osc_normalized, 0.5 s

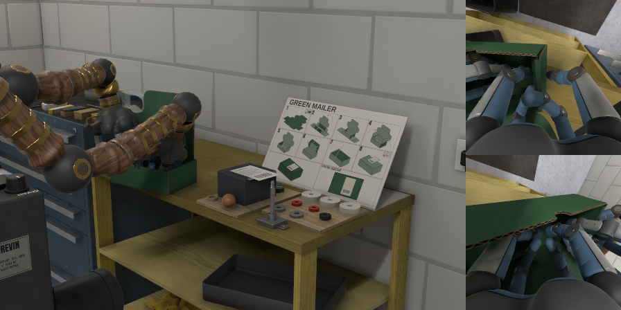R 756 -7 25, -2 60 -80, 45 72 53, 16, tips 0 -16 176, 20 0 178, 0 19 179, -20 0 179. L 723 83 45, 13 -16 -98, -86 47 -19, 41, tips 0 23 179, 35 -8 185, 2 -37 184, 26 0 113. Base. Camera -244 -1490 573, 64 72 -27, 74 -67 0

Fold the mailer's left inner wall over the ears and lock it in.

[0.000, 0.000, 0.000, 0.000, 0.000, 0.000, 0.45, 0.000, 0.000, 0.000, 0.000, 0.000, 0.000, 0.000, 0.000, 0.000, 0.000, 0.000, 0.000, -0.016, 0.047, 0.021, -0.027, -0.008, 0.000, 0.79, 0.000, -0.009, -0.001, 0.043, 0.091, -0.007, -0.022, 0.086, -0.033, 0.000, 0.000, 0.000, 0.000, 0.000, 0.000]
